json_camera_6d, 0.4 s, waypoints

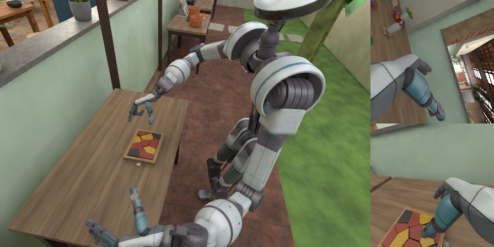R -265 -19 1165, -13 99 10, -99 -13 1, 69, tips 21 -3 153, 21 119 155, 8 54 93. L -212 251 589, -65 -64 41, 76 -57 32, 119, tips 21 13 152, 30 -130 154, 6 -130 154. Base. Camera 949, 9 -73 -68
{"right": {"position": [-0.265, -0.019, 1.165], "rotation": [-0.027, 0.093, -0.995, -0.991, -0.130, 0.015], "gripper": 0.069, "thumb": [0.021, -0.003, 0.153], "index": [0.021, 0.119, 0.155], "middle": [0.008, 0.054, 0.093]}, "left": {"position": [-0.212, 0.251, 0.589], "rotation": [-0.031, -0.514, -0.857, 0.756, -0.573, 0.316], "gripper": 0.119, "thumb": [0.021, 0.013, 0.152], "index": [0.030, -0.130, 0.154], "middle": [0.006, -0.130, 0.154]}, "base": [0.000, 0.000, 0.000]}

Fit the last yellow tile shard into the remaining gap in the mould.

{"right": {"position": [-0.299, -0.076, 1.206], "rotation": [-0.260, -0.250, -0.933, -0.837, -0.424, 0.347], "gripper": 0.069, "thumb": [0.021, -0.003, 0.154], "index": [0.021, 0.118, 0.155], "middle": [0.008, 0.055, 0.092]}, "left": {"position": [-0.213, 0.251, 0.589], "rotation": [-0.030, -0.514, -0.857, 0.756, -0.573, 0.317], "gripper": 0.119, "thumb": [0.021, 0.013, 0.152], "index": [0.030, -0.130, 0.154], "middle": [0.006, -0.130, 0.154]}, "base": [0.000, 0.000, 0.000]}
